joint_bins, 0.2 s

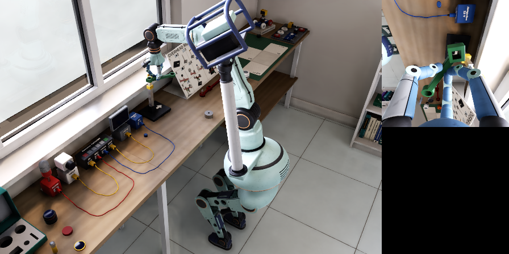R joints -8 8 79 -2 81 38, 467 56 283, 0 -1 -100, 87 -50 0, 7, tips 0 -14 145, 4 9 142, -5 9 141. Torso joints 145. Base. Camera -625 1346 1309, 44 -64 -63, -83 -56 0

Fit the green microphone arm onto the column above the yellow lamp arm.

146 135 113 131 136 138 83 128 128 128 128 128 128 128 128 128 128 128 128 128
